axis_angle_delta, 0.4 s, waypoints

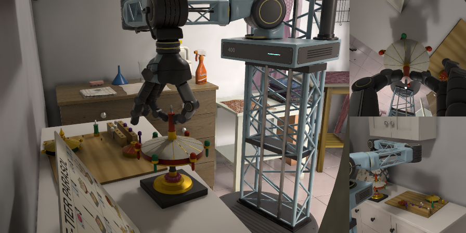R 697 218 1005, 0 0 -100, 30 -95 0, 13, tips 0 -23 158, 30 95 177, 0 14 159, -30 108 170. Base. Camera 1204 899 1283, -58 -76 -30, -79 61 -2

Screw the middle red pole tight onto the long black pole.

position: 0.1 0.0 0.2; rotation: 0.02 0.00 1.00 26.6; gripper: 2.2; thumb: 0.0 -0.5 0.0; index: 0.0 0.2 -0.1; middle: 0.0 0.6 0.0; ring: 0.0 0.1 -0.1
base: 0.0 0.0 0.0
